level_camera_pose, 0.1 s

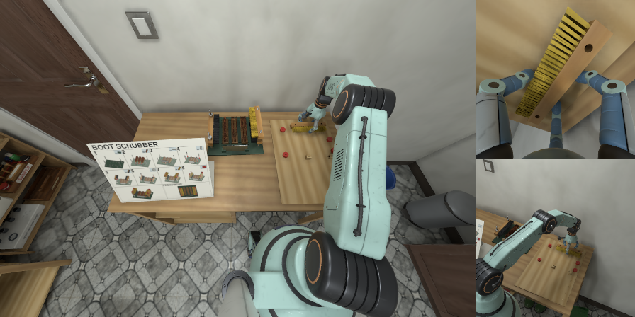R 402 711 598, 1 100 0, -4 0 100, 67, tips 0 -46 147, 34 22 146, -32 21 146. Base. Head 0 62. Camera 741, 0 88 47, 100 0 0
R601678400501600500496500600067t500500500i500500500m500500500 B500500500 E500500

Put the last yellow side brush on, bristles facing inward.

R601675400501600500496500600052t500509499i498494500m502493499
